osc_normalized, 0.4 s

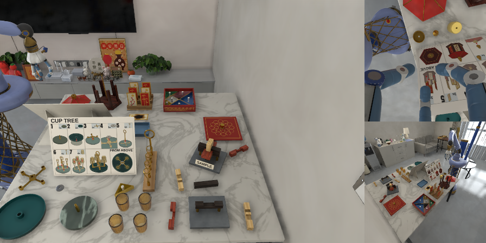R 397 -61 328, 1 0 -100, 70 -71 1, 38, tips 0 -27 146, 23 13 146, -23 14 146. Base. Camera 1064 -1356 1027, 7 76 -64, 100 -9 0

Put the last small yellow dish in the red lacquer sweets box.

[0.000, 0.000, 0.000, 0.000, 0.000, 0.000, 0.47, 0.000, 0.000, 0.000, 0.000, 0.000, 0.000, 0.000, 0.000, 0.000, 0.038, -0.635, -0.001]
